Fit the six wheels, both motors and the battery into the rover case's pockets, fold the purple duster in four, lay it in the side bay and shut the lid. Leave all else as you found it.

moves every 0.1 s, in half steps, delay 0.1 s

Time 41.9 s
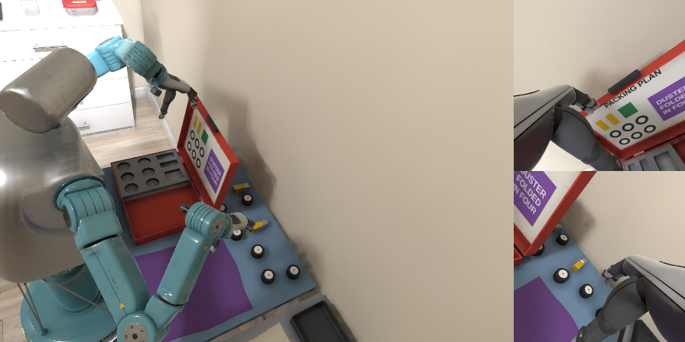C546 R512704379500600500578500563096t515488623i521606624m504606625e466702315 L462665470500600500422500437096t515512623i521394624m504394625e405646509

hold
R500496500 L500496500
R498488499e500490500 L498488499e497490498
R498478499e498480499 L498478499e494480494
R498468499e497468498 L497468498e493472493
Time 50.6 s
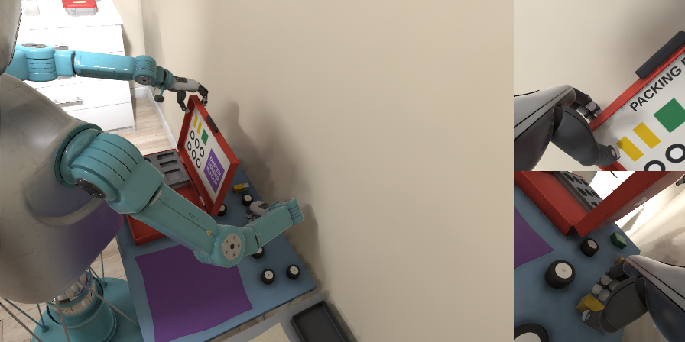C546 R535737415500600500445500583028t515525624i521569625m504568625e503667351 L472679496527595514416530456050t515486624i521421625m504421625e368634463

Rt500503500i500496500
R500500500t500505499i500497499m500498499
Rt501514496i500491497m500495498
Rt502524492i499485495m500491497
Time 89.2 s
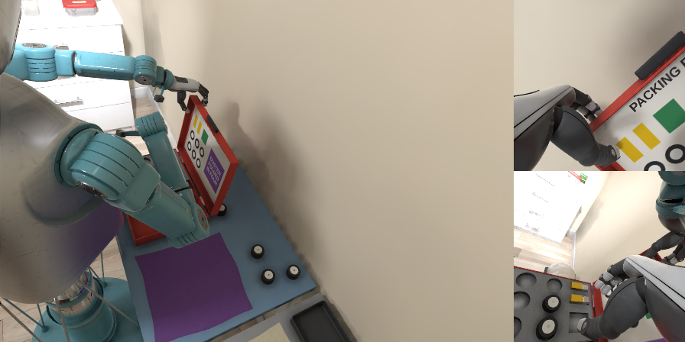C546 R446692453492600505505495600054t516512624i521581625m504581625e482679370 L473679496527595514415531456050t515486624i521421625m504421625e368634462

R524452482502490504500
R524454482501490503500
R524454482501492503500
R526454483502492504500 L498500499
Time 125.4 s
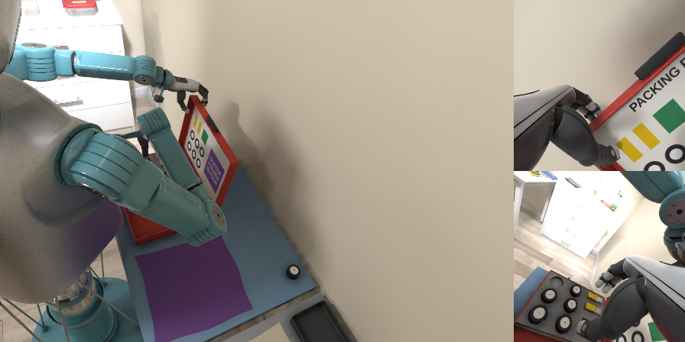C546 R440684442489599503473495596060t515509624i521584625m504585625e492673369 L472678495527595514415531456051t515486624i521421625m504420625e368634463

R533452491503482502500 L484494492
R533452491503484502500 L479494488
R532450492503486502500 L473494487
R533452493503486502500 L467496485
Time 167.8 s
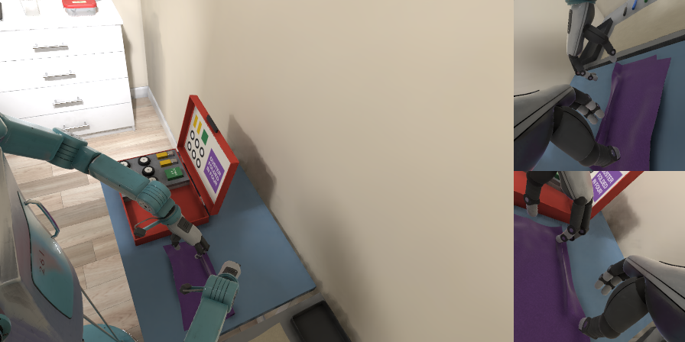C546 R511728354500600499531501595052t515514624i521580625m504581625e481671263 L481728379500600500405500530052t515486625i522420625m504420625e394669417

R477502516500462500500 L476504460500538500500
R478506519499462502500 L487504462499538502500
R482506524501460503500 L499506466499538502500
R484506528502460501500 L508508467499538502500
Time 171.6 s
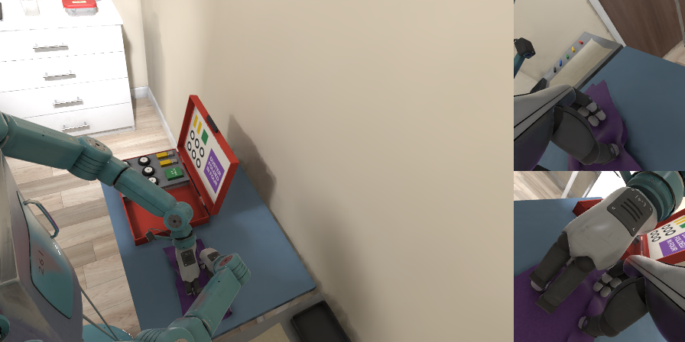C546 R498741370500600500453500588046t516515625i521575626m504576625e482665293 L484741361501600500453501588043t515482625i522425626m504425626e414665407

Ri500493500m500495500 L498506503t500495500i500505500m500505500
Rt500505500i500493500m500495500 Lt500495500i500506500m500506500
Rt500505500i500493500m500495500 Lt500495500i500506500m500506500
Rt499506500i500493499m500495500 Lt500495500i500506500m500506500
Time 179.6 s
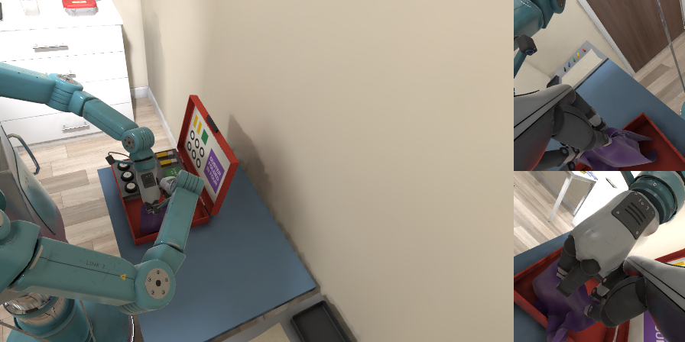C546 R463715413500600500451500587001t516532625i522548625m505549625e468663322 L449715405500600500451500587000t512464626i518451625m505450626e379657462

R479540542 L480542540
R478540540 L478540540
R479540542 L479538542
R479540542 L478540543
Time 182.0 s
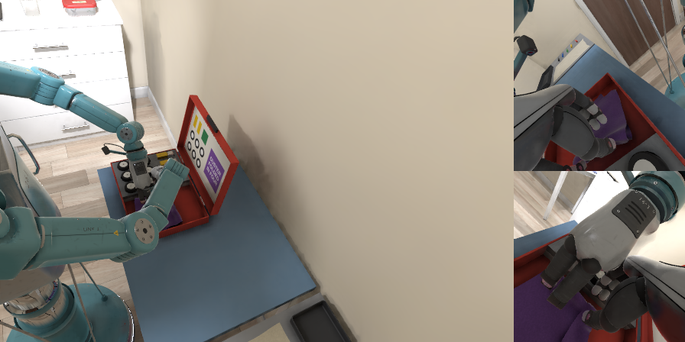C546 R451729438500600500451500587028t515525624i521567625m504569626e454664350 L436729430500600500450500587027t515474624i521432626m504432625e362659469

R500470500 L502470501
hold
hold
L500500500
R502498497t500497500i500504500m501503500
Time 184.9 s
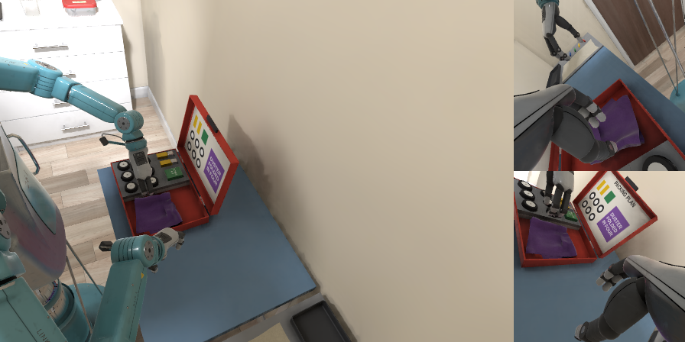C546 R469707363500600500547499588070t515504624i521589625m504590625e457652268 L438718432501600500444500583040t515480625i521425626m504425625e361654473

L531424518498462496500
L532426521499462497500
L533426522499462497500
L534426521501462496500
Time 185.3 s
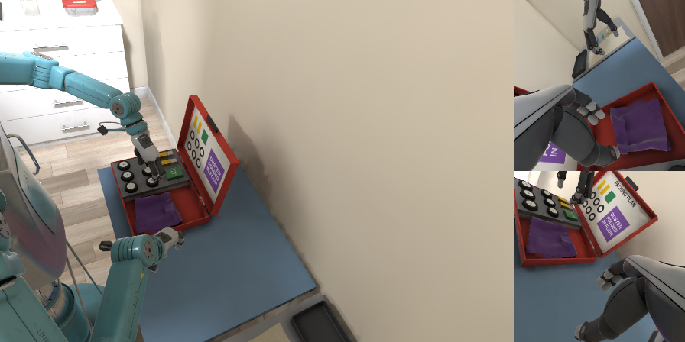C546 R468707363500600500547500588070t515504624i521589625m504590625e457652268 L445702436503600500424503565050t515486624i521421626m504421625e359649477

L536426522501462496500
L538426526498462496500e519474508
L542426528498462496500
L545426530501462496500
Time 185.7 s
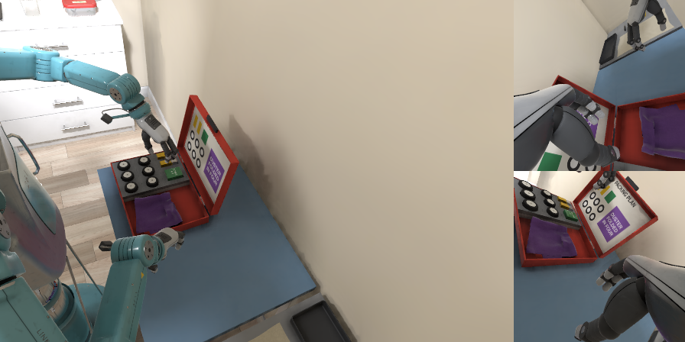C546 R468707363500600500547500588070t515504624i521589625m504590625e457652268 L453686441506600501409505541050t515486624i521421626m504421625e362644479

L550426533501464496500
L556426538498464496500
L563434542498462496500
L565442546499462494500
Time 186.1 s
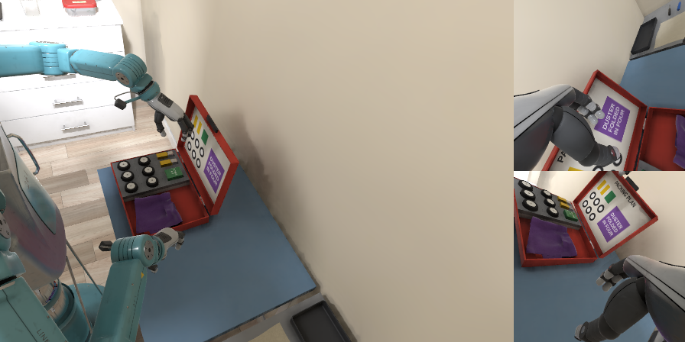C546 R468707363500600500547500588070t515504624i521589625m504590625e457652268 L463670448509600502401508514050t515486624i521421626m504421625e370639478

L565458546499462494500
L564476545499462494500
L557496541499462494500
L550510536501464496500
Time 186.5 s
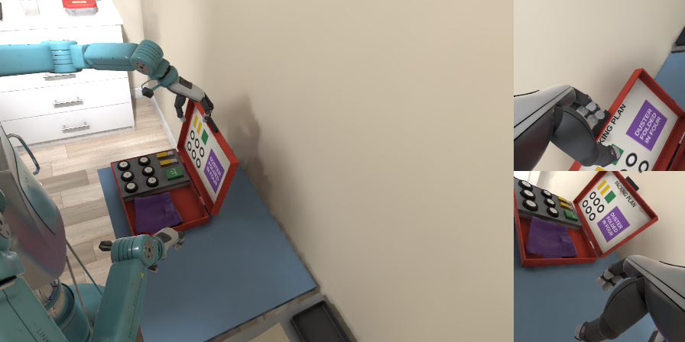C546 R468707363500600500547500588070t515504624i521589625m504590625e457652268 L477661458511599503402511485050t515486624i521421626m504421625e381634474

L543520529499466497500
L535526523499470497500e530500477
L523532516501476498500
L513538509501484498500
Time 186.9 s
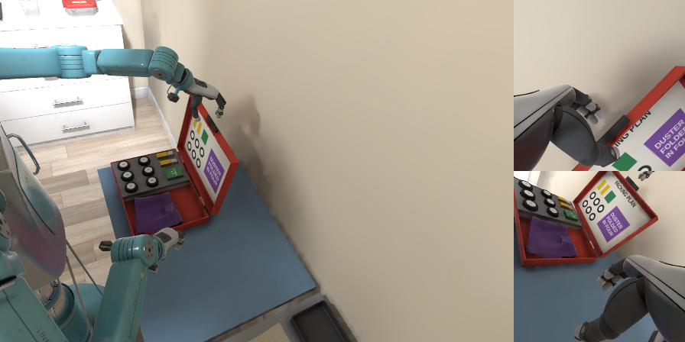C546 R469707363500600500547500588070t515504624i521589625m504590625e457652268 L487664465512599505409513461050t515486624i521421626m504421625e389634469

L503552502
L499562502
L498556499
L497540498
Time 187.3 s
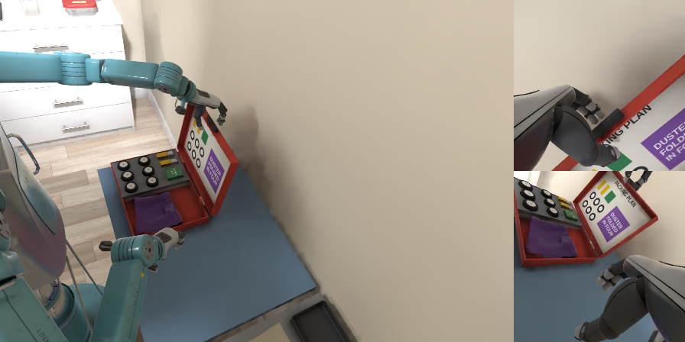C546 R468707363500600500547500588070t515504624i521589625m504590625e457652268 L488674466512599506412513455050t515486624i521421626m504421625e389639466

L498522499
hold
hold
hold
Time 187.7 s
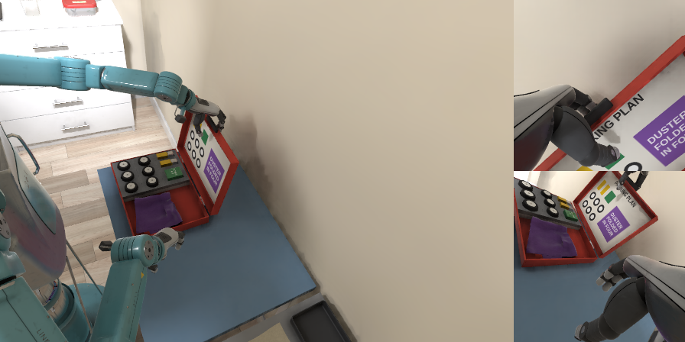C546 R468707363500600500547500589070t515504624i521589625m504590625e457652268 L488680466512599506412514455050t515486624i521421626m504421625e389641465

L482494491503500495500
L460488480505500489500
L438488470508500484500e440522532
L425488464511500481500e431526531
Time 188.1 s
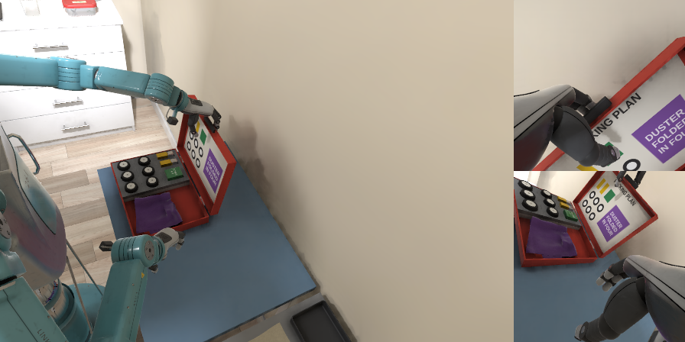C546 R469707363500600500547500589070t515504624i521589625m504590625e457652268 L483678463518598509413520455051t515486624i521421626m504420625e384643468

L419492460512500479500e428530524
L418500457510500478500e428532517
L418508457510500478500
L419514460511500481500
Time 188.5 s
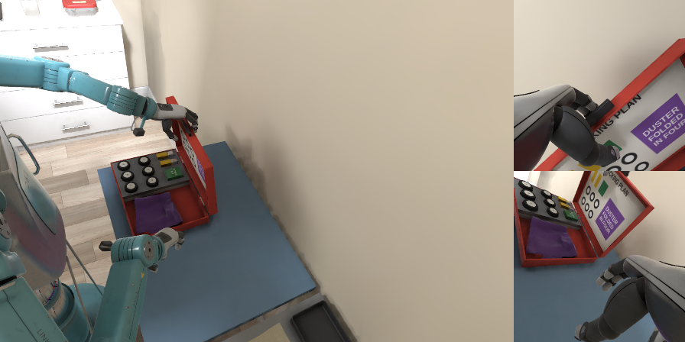C546 R468707363500600500547500589070t515504624i521589625m504590625e457653268 L466677455534593517418538458051t515486624i521421626m504421625e369650473

L420522461511500481500
L423530460512498479500
L426542463512498479500e432536483
L431550466512500479500e434532480
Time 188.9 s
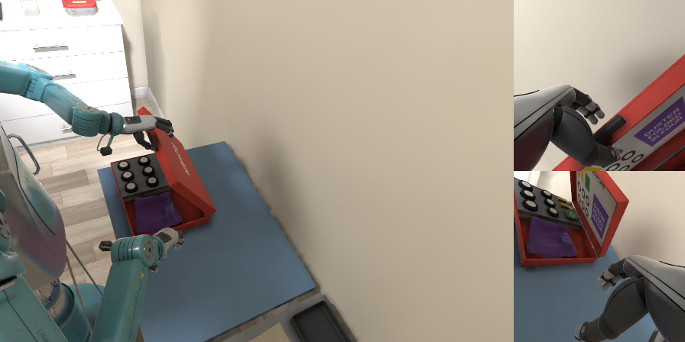C546 R468707363500600500547500589070t515504624i521589625m504590625e457653268 L450682446547585525425553461051t515487625i521421626m504421625e353658472

L436556466512500479500t500499500e435530475
L437560468511500481500e440530471
L439560469511500481500t501498500e445526470
L441562470511500481500e454526469
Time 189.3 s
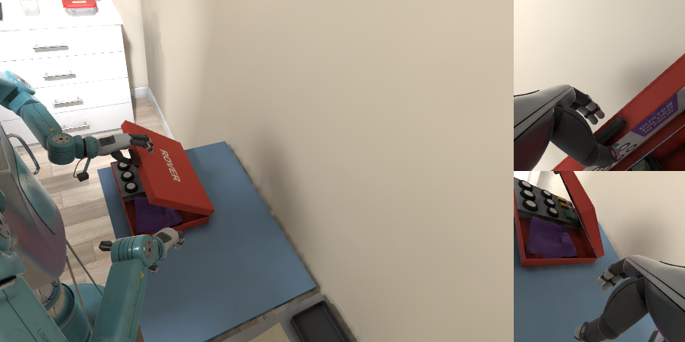C546 R468707363500600500547500589070t515504624i521589625m504590625e457652268 L436693439559574531434567466052t515487625i521421626m504421625e339665467

L445564470509500482500e464522468
L450568474507500486500e475522469
L461564479t500498500
L470560484501500498500
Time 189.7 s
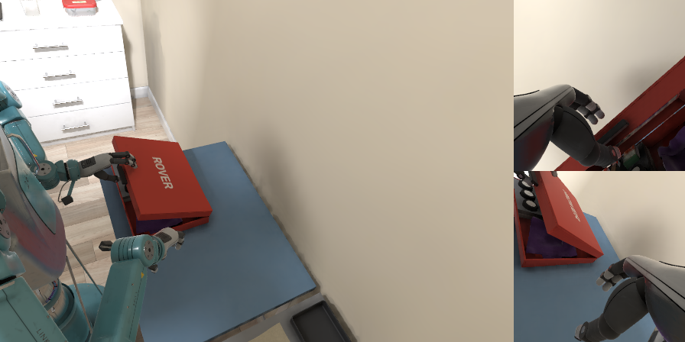C546 R468707363500600500547500589070t515504624i521589625m504590625e457652268 L425707433568565535443576470051t515487625i521421626m504421625e331670460

L478552490t500497499
L484546492
L489540495
L495534497
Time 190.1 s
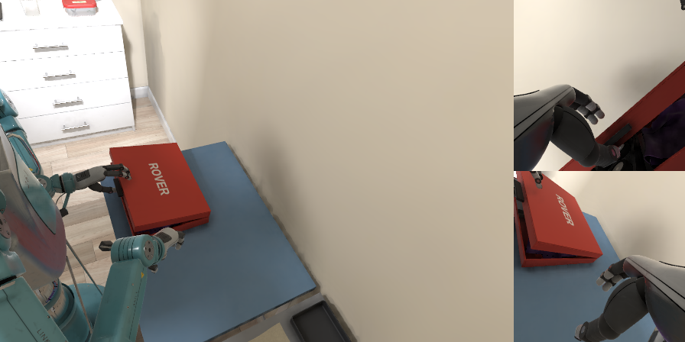C546 R468707363500600500547500588070t515504624i521589625m504590625e457652268 L421718431568564535443577471050t516485624i521421626m504421625e330673455

L497530498
L498526499
L498520499t499498501
L500516500
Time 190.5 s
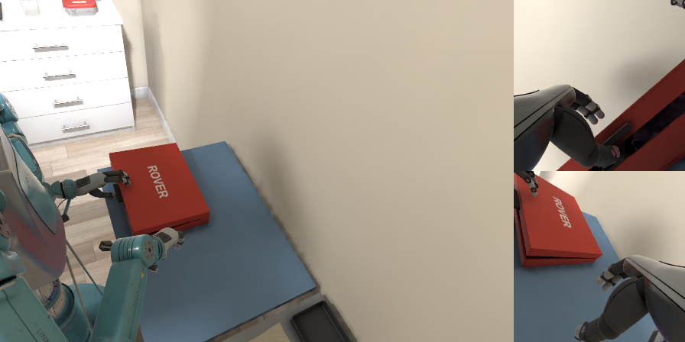C546 R468707363500600500547500588070t515504624i521589625m504590625e457652268 L420724431568564535443577471050t515485624i521421626m504421625e331675453

L499512502
L499510502t500498500
L500506500
L500506500
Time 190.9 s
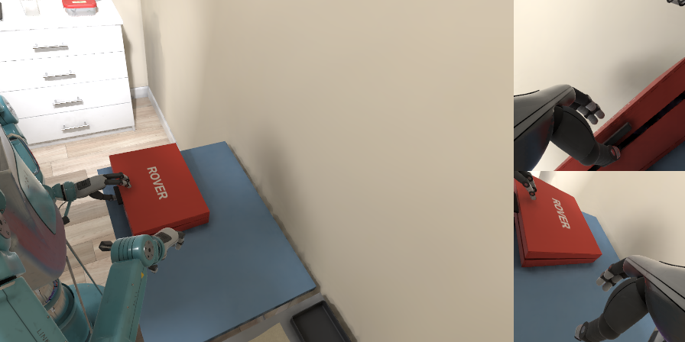C546 R468707363500600500547500588070t515504624i521589625m504590625e457652268 L420727431568564535443577470050t515486625i521421626m504421625e331676451

L500504500
L500504500
L502504501
L502504501t500498499
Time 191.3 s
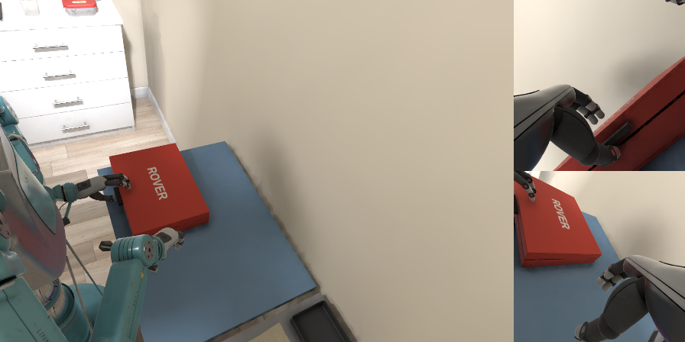C546 R468707363500600500547500588070t515504624i521589625m504590625e457652268 L420728431568564535443577470050t515486625i521421626m504421625e331676451

L500504500
L500504500
L500504500
L500504500
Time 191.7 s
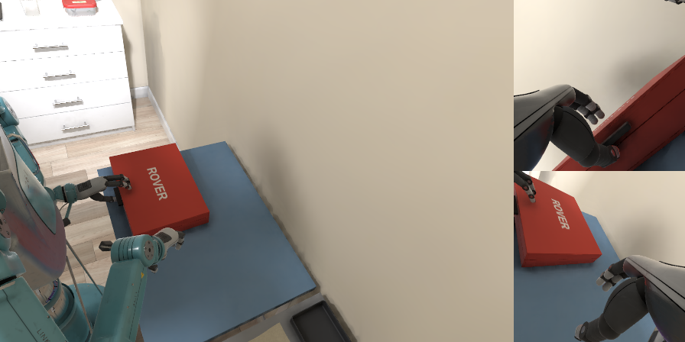C546 R468707363500600500547500588070t515504624i521589625m504590625e457652268 L420729431568564535443577470050t515485624i521421626m504421625e332677450

L500504500
Lt500500501
Lt500501501
hold
L497500498t500501500
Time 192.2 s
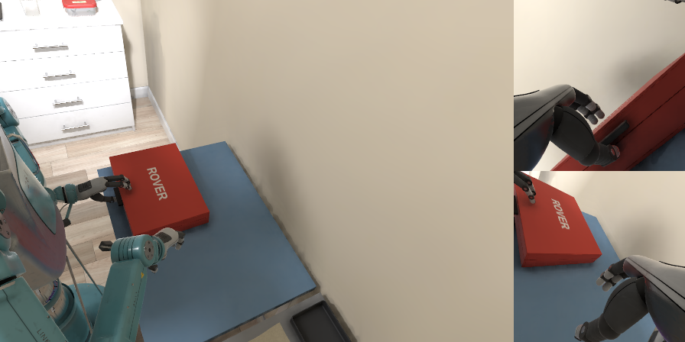C546 R468707363500600500547500588070t515504624i521589625m504590625e457652268 L420730431568564535443577470050t515485625i521421626m504421625e332677450

L484502492e498498503
L471502485t500503500i500497500m500498500
L467496485t500508500i500492500m500492500
L470486484t500513500i500487500m500487500
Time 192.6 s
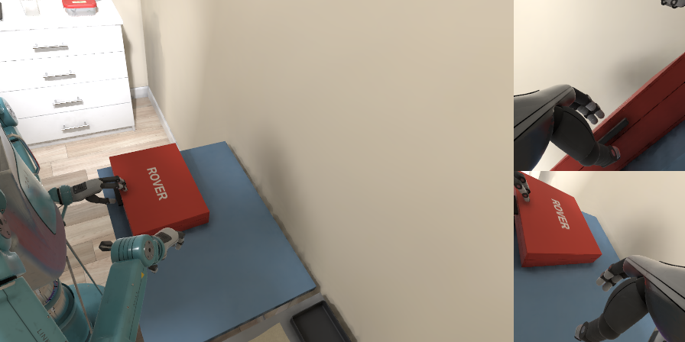C546 R468707363500600500547500588070t515504624i521589625m504590625e457653268 L416730429568564535443576470053t515487625i521419626m504420625e331677450

L479466488t500517500i500484500m500483500
L487446494t500518499i500483499m500482500
L491428496t500514498i500487498m500486500
L491420496
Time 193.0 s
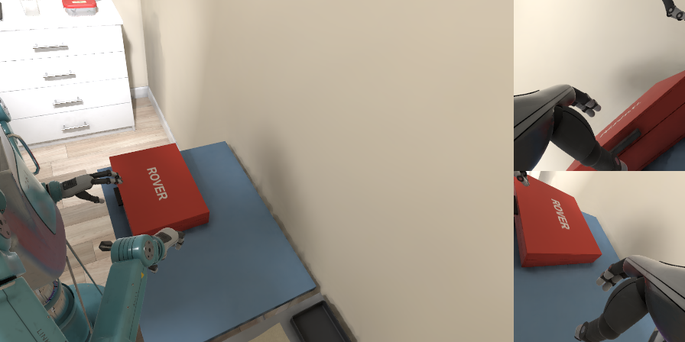C546 R469707363500600500547500589070t515504624i521589625m504590625e457652268 L412721426568565535443576470094t515507624i521399625m504399626e326674452

L491430496
L493448496e493486517
L497472498
hold
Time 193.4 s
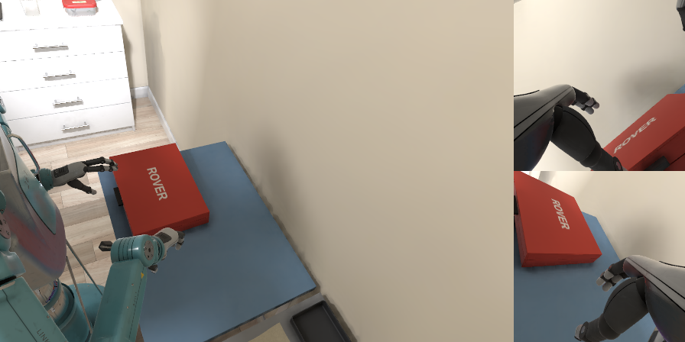C546 R468707363500600500547500588070t515504624i521589625m504590625e457652268 L410707425568565535442576470096t515512623i521395624m504394626e322670456

hold
hold
hold
hold
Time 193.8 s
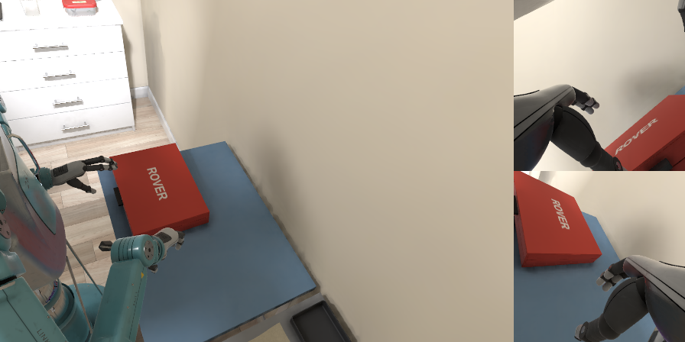C546 R468707363500600500547500588070t515504624i521589625m504590625e457653268 L410707426568564535443576470096t515512623i521395624m504394626e322670457

hold
hold
hold
hold
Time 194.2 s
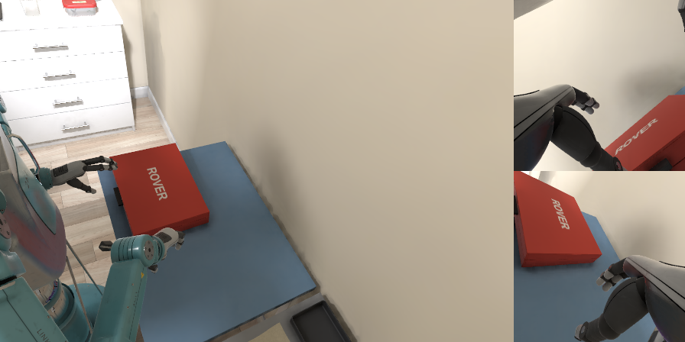C546 R468707363500600500547500588070t515504624i521589625m504590625e457653268 L410707426568564535443576470096t515512623i521395624m504394626e322670457

done
